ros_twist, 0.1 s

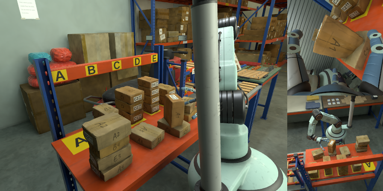R 236 -169 154, 48 85 -23, -12 -20 -97, 142, tips 0 -91 141, 79 45 142, -79 46 141. Base. Camera -238 573 545, 68 -63 -37, -68 -73 -2

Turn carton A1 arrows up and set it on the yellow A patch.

twist: {linear: {x: 0.000, y: 0.000, z: 0.000}, angular: {x: 0.00, y: 0.00, z: 0.00}}
gripper: {position: 0.142}
thumb: {thumb_x: 0.000, thumb_y: 0.000, thumb_z: 0.000}
index: {index_x: 0.000, index_y: 0.000, index_z: 0.000}
middle: {middle_x: 0.000, middle_y: 0.000, middle_z: 0.000}
cmd_vel: {linear: {x: 0.000, y: 0.000}, angular: {z: 0.00}}
